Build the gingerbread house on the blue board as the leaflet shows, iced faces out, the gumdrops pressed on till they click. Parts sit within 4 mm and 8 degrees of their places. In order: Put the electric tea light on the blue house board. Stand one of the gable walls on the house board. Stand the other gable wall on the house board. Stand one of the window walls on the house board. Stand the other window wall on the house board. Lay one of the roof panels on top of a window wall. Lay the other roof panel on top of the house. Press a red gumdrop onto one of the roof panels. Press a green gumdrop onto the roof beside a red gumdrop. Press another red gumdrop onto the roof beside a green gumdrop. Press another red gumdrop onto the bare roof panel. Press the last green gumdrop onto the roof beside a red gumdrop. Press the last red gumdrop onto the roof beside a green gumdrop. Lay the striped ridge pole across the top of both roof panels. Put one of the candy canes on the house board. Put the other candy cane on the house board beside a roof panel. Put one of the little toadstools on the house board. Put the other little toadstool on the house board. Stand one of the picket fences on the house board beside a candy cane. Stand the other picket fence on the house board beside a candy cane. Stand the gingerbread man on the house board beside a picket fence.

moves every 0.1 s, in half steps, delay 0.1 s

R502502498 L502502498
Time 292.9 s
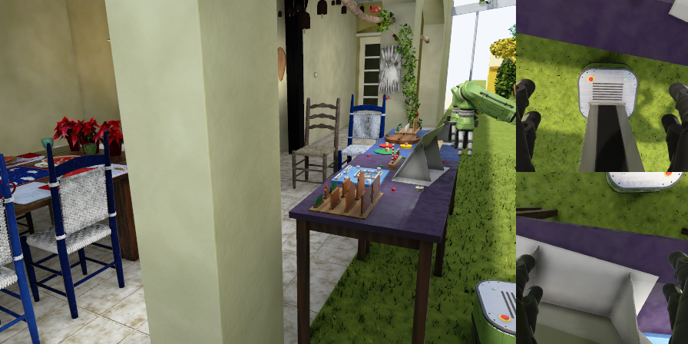C516 R754607750500600500467500406126t518426647i518574647m482574647r482426647e816572712 L727600677500600500533500594126t518574647i518426647m482426647r482574647e779561625

R494506490504502498500
R482512478508506496500
R467518457514508494500e492498498
R453522435518508490500
R458516421510498490500
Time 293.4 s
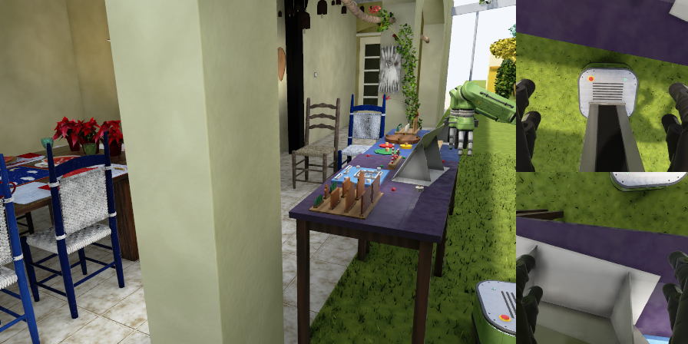C516 R749609744504600507463508407126t518426647i518574647m482574647r482426647e815573712 L727600677500600500533500594126t518574647i518426647m482426647r482574647e779561625

R470504415496482494500
R485490438484482504500
R497488470482498514500
R502490494486508516500
hold
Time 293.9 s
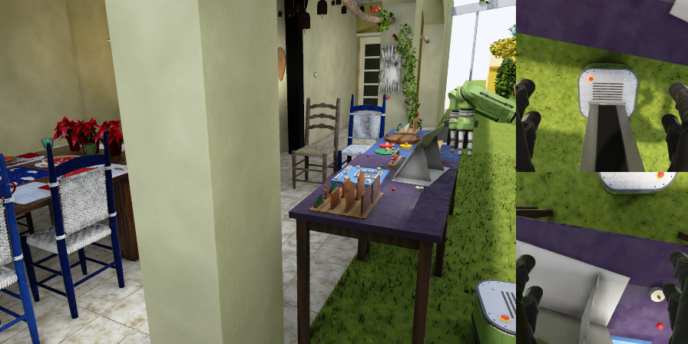C516 R744608730502600502468503405126t518426647i518574647m482574647r482426647e813572712 L727600677500600500533500594126t518574647i518426647m482426647r482574647e779561625

hold
R502504500
hold
B500501500
B501504500
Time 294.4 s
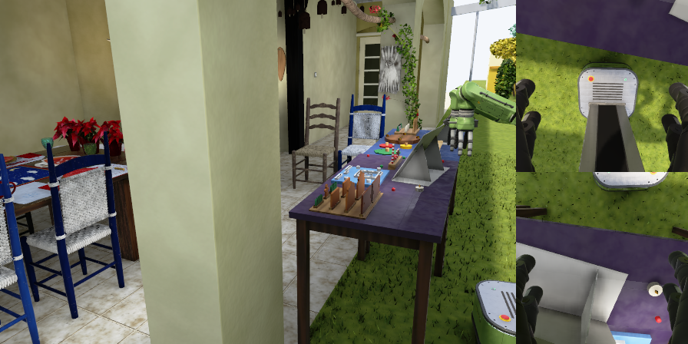C516 R744608730500600500467500406126t518426647i518574647m482574647r482426647e814573712 L726601677500600500533500594126t518574647i518426647m482426647r482574647e779561625

B501509500
B502514499
B503519499
B504523499
B504528499
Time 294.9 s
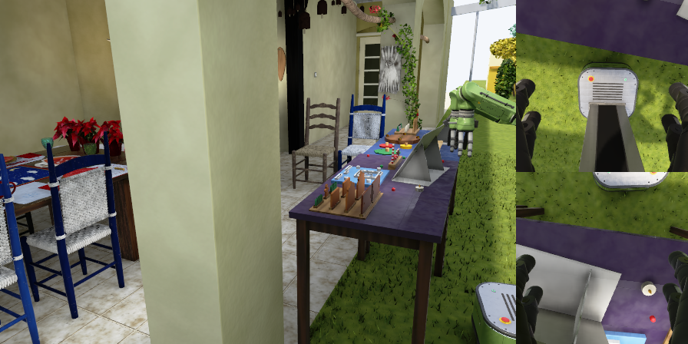C516 R741608725500600500467500406126t518426647i518574647m482574647r482426647e811573707 L724600672500600500533500594126t518574647i518426647m482426647r482574647e776561620

B505532499
B506536499
B506539499
B507544499
B507548499
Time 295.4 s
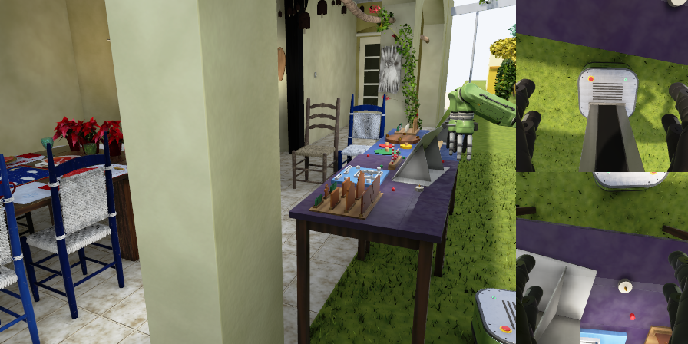C516 R733608709500600500466500406126t518426647i518574647m482574647r482426647e803573692 L715600656500600500534500594126t518574647i518426647m482426647r482574647e768561605

L500502496 B508551498
B508554498
B509557498
B510560498
B510563498
